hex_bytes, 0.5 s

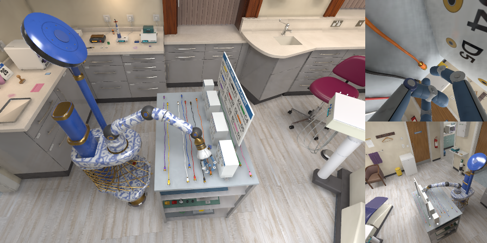R 186 1033 497, 36 70 -61, 36 -71 -60, 26, tips 0 29 102, 15 9 147, -15 9 147. Base. Camera 1968, 1 75 66, 100 -2 0

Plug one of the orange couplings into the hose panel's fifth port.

7FC7FA8117FD7F5808CD7800800800800800800800800800800800800
